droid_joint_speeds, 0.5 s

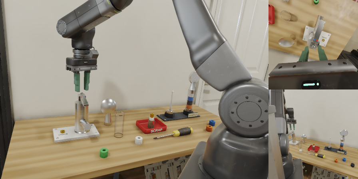R joints -3 44 72 -1 64 -165, 640 -45 200, -1 0 -100, 19 98 0, 30. Torso joints 502. Base. Camera 91 495 415, 48 -84 -26, -85 -51 8

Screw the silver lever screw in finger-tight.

[0.01, 0.03, 0.04, 0.00, -0.08, -0.01, 0.84, 0.000, 0.000, 0.000, 0.000]
